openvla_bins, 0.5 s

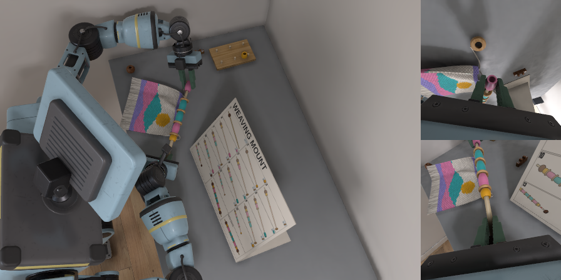R -145 57 1516, 16 -31 94, 97 23 -8, 10. L -77 -197 1609, 12 85 52, 92 10 -38, 23. Base. Camera 1440, 3 -43 -90

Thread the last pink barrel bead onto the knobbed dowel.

128 128 128 128 128 128 0 120 161 115 128 128 128 1 128 128 128
